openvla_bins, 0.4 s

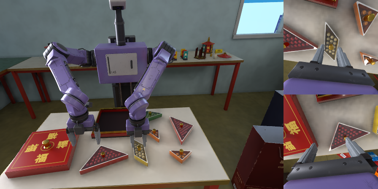R -239 201 680, 3 88 48, 100 -6 5, 94. L -14 221 716, 3 88 48, 100 -6 5, 42. Base. Camera 606, -3 -88 -48

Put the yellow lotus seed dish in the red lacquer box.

128 128 128 128 128 128 255 128 129 128 128 128 128 113 128 128 128
